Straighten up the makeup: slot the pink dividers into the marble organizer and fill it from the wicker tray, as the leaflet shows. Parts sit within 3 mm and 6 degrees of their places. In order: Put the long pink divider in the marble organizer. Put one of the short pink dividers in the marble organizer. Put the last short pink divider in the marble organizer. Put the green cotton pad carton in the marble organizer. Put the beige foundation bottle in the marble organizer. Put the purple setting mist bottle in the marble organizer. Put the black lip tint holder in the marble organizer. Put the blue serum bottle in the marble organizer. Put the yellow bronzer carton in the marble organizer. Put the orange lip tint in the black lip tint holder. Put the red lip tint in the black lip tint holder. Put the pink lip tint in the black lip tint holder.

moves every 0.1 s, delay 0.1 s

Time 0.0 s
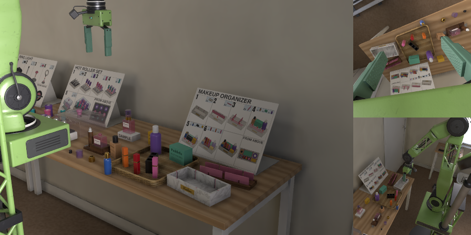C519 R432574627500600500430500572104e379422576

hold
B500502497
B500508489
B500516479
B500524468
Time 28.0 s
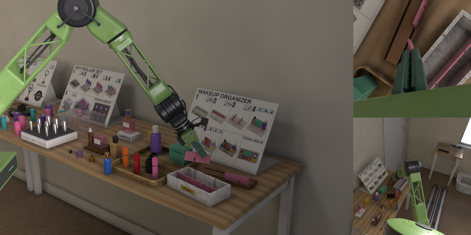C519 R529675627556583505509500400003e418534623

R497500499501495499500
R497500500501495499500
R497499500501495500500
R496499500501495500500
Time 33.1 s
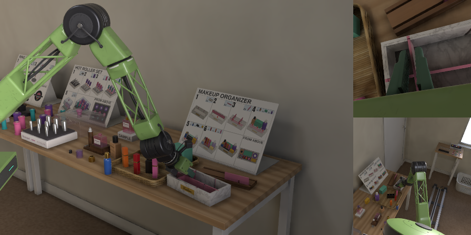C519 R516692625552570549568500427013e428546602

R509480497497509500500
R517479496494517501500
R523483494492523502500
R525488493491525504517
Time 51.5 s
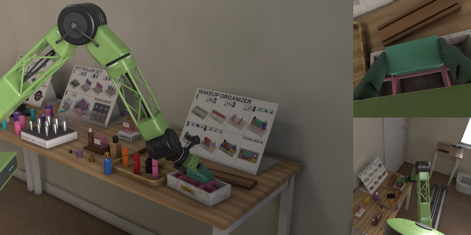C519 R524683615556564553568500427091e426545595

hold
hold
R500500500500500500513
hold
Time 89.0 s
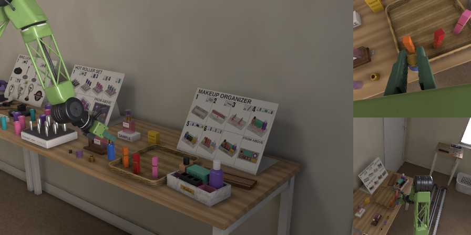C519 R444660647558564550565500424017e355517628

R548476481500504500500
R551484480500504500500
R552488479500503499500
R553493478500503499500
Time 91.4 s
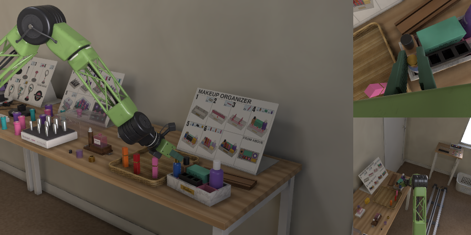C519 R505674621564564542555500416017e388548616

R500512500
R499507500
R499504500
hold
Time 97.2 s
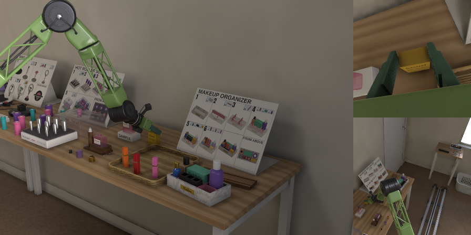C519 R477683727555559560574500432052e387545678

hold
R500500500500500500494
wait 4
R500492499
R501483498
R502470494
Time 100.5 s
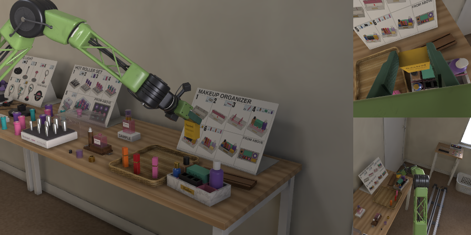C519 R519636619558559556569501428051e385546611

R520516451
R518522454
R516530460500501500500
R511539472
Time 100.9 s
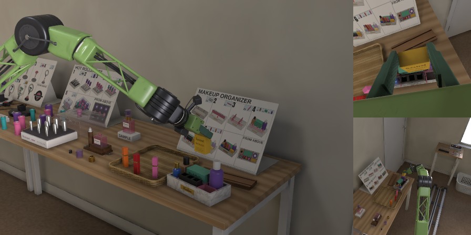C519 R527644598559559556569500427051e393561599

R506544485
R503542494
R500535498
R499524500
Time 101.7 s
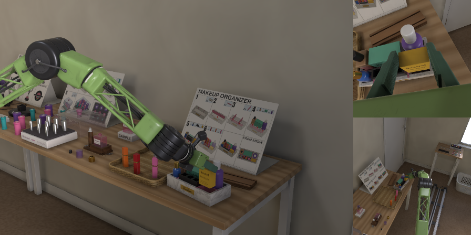C519 R529668592559559555568500427051e400573595

hold
hold
R500503501
R499508501
R500515500
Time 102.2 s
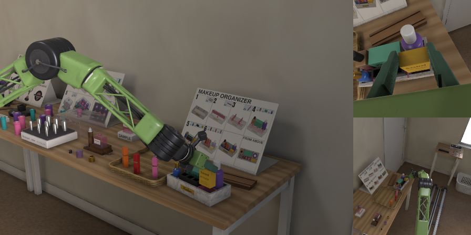C519 R529669593559559555568500427051e400573595

R500519500
R500520500
R500518500
R500514500
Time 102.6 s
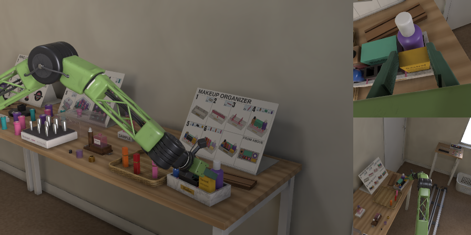C519 R529677593559559555568500427051e402577594

R500511500
R500507500
R500505500
hold
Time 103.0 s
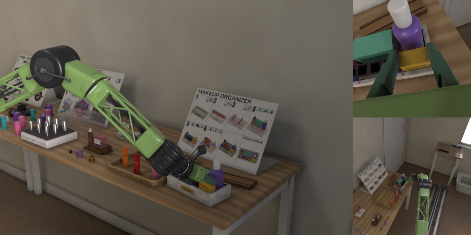C519 R529681593559559555568500427051e403579593

hold
R500500500500500500510
R500500500500500500507
hold
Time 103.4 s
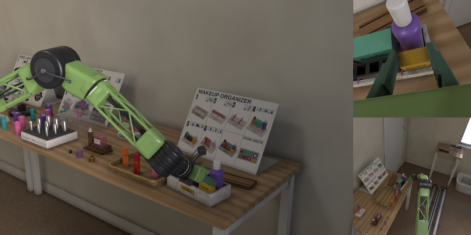C519 R529681593559559555568500427055e403579593

hold
hold
hold
R500493500
R499485501
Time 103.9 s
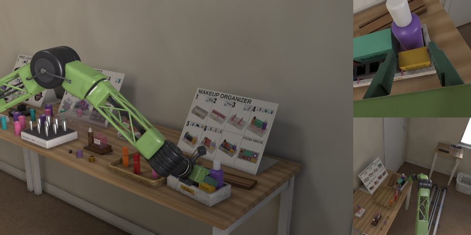C519 R529681593559559555568500427058e403579594

R492476507500501500500
R484473514500502500500
R474476524499502500500
R466485531499503501488
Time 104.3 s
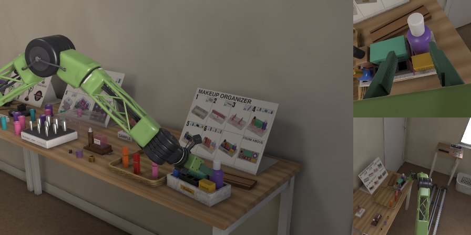C519 R523670598561559554566500425058e397566598

R462491536499503501500
R461493536499503501500
R461495536500503501500
R460496537500503501500
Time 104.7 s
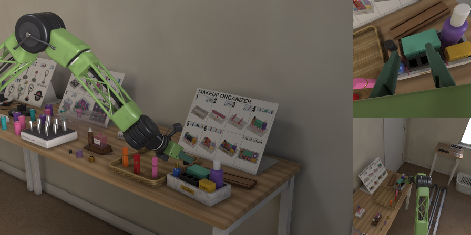C519 R509667612563560550563499422046e390553606

R460498536499503502500
R461498536499503502500
R461499536499503501500
R461500536499503501500
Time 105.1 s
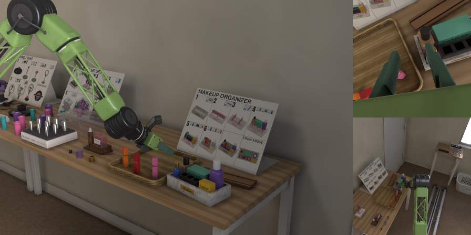C519 R489666629565561546558499419046e379537619

R461501536499503502500
R461501536500503502500
R460502536500503501500
R461502536499503501500
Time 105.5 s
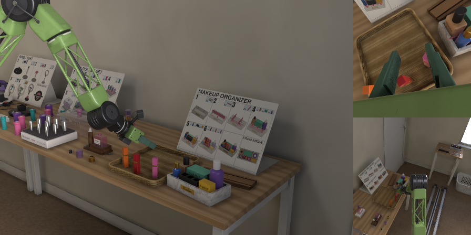C519 R472667645566562542554500416046e371529629

R462503535499503501500
R464504534500502501500
R470507528500502502500
R476507522
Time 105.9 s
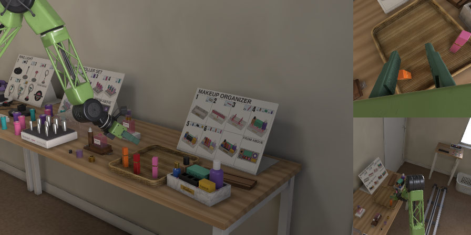C519 R457668659567563539550500414046e366523639

R484506515500501501500
R490506509
R496504504
R499502501500500500500
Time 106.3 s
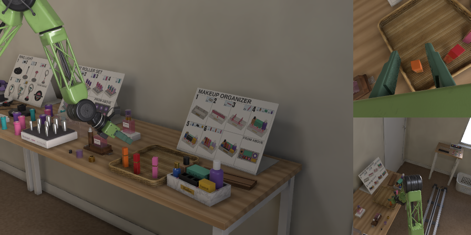C519 R452671663567564538549500413046e366523642

hold
hold
R500504500
R500510500
R500517500
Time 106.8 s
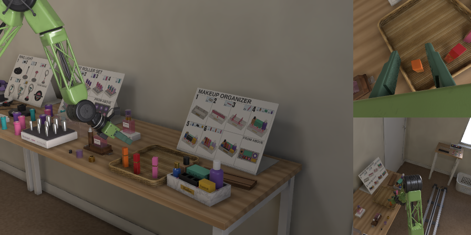C519 R452671663567564538549500413046e367524643

R500520500
R500520499
R500516500
R500510500
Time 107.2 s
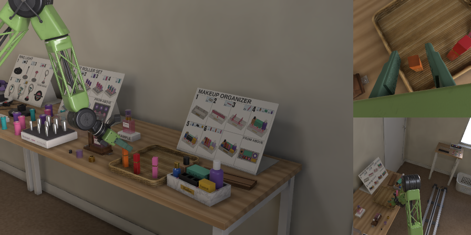C519 R452680663567564538549500413046e375530642

R500507500
hold
hold
R500500500500499500460
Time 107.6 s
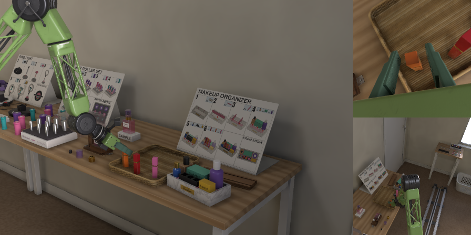C519 R452682663567564538549500413046e376531642

R501500500500499500460
R501500500500500500460
R500500501500500500463
hold
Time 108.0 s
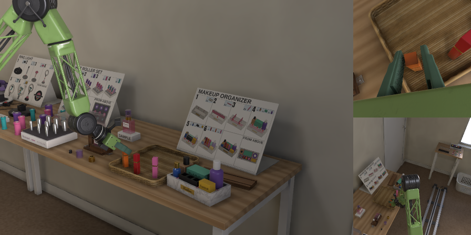C519 R452682663567564538550500413019e376531642

R500500500
hold
hold
R500493499
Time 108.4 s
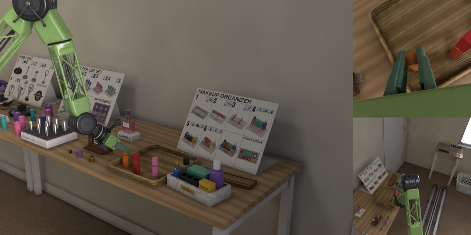C519 R452682663567564538550500413018e376531642

R501484499
R504471497
R508463494
R514457488500499500500
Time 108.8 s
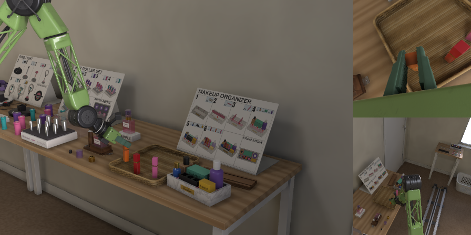C519 R454671662567564538550500413018e368524641

R521457483500498500500
R527462478500497500500
R531466474500497500500
R535473471500497500500
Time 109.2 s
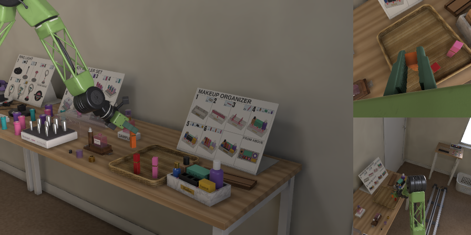C519 R465655653565564541553500415018e359519636

R537478469500496500500
R538483468500496500500
R539488467500496499500
R540492467500496499500
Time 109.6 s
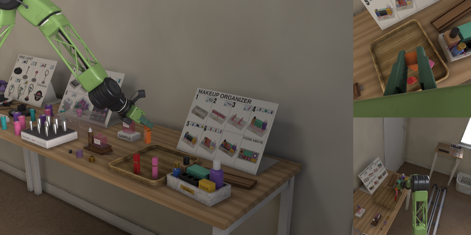C519 R481647639562565545558500419018e364523628

R541496467500497499500
R540500466500497499500
R540505466500496500500
R540511467500496500500
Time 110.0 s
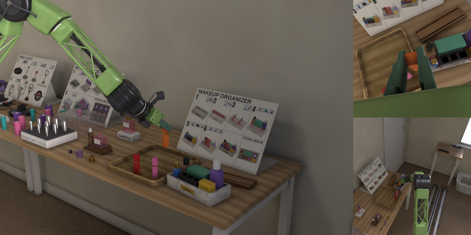C519 R498647625559565548563500422018e374533618

R538515469500497499500
R534521471500497499500
R529527475
R522530483501498499500
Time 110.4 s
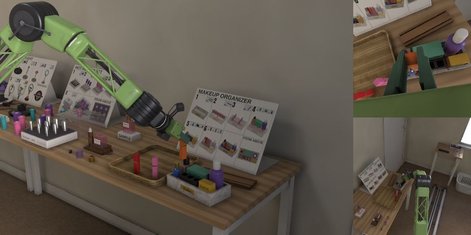C519 R513656612557565551567500426018e387549609

R513527490
R506521494
R502514498
R500506499499500500500
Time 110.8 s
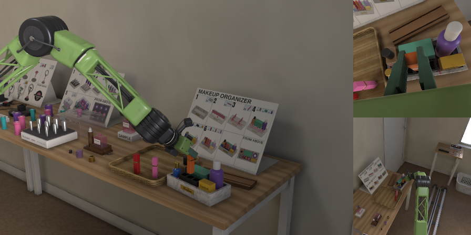C519 R517665609557564552568500426018e392556606

hold
hold
hold
R500501500
R500503500
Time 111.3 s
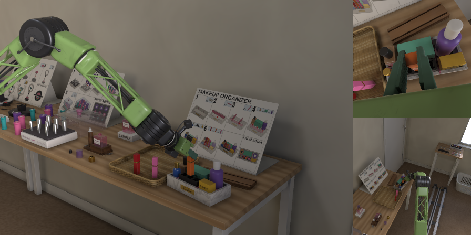C519 R517666609557564552568500426018e393557606

R500505501
R500505501
R500505500
R500506500
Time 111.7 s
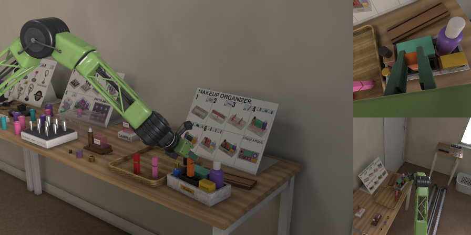C519 R517667609557564552568500426018e393558606

R500506500501500500500
R500505500
R500505500
R500505500
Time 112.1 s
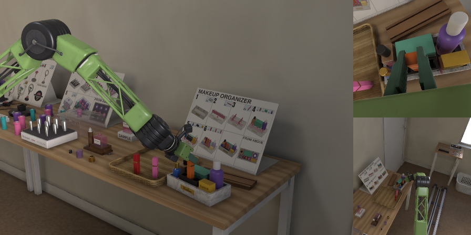C519 R517670609557564552568500426018e394559605

R500506500
R500506500
R500506500
R500505500
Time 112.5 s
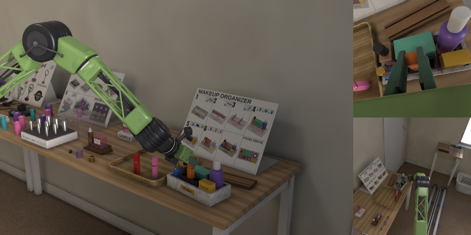C519 R517672609556564552568500426018e395561605

R500506500
R500506500
R500505500
R500504500
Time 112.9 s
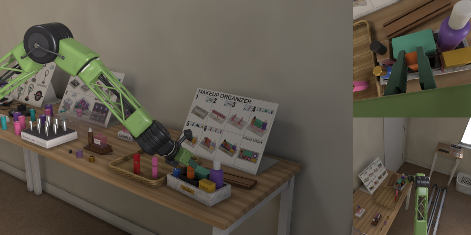C519 R517675609557564552568500426018e396562605

hold
hold
R500500500
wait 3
R500500500500500500510
hold
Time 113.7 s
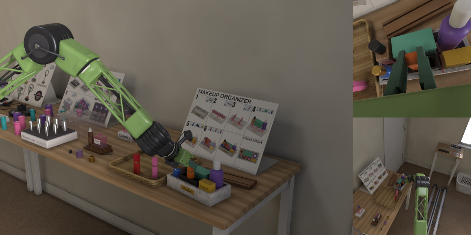C519 R517675609557564552568500426018e396562605

hold
hold
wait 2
R500494500
R500486500
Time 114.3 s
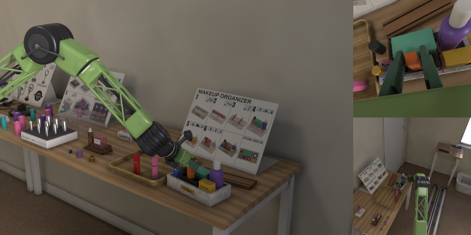C519 R517675609557564552568500426028e396562605

R498473501499501501500
R495465504499503502500
R482467511496511507500
R469479517493520511518
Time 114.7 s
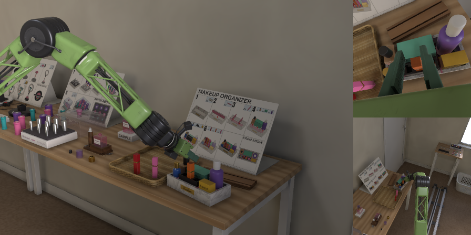C519 R515663610557566549565501424028e389551610

R464487522492525511500
R465493519492527509500
R471498516493525506500
R476498514494521503500
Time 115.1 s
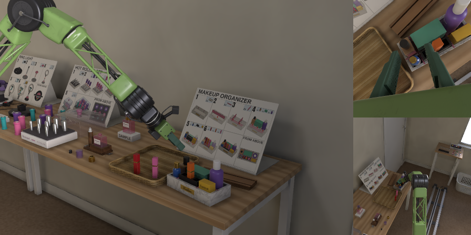C519 R501658618559578521533499406046e376533626

R479501511495519502500
R479501511496519500500
R478502513496519498500
R477503513497519497500
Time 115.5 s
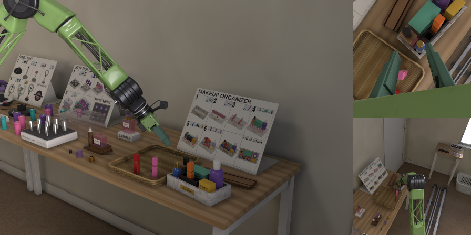C519 R492658623562579498505494400046e370527637

R475503513497518496500
R475505512497518494500
R476505514497517492500
R476505514498516492500
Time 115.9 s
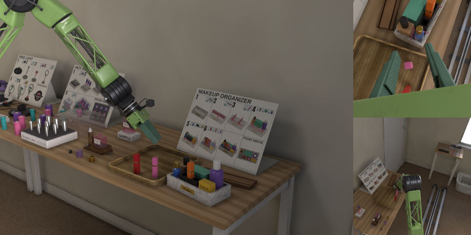C519 R482659629565573479478491403046e367523647

R474507516499516490500
R471512519500516488500
R473517519501513489500
R478520515501509492500
